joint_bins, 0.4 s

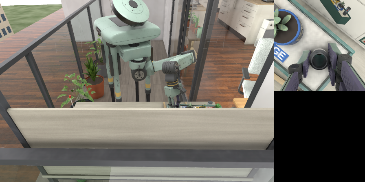R joints -72 104 64 126 81 96 -69, 641 49 132, 31 6 -95, 21 -98 0, 28. Torso joints 619. Base. Camera 1230 -437 807, -74 31 -59, 40 92 -3

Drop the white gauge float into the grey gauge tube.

128 128 128 128 128 128 128 88 128 128 128 128
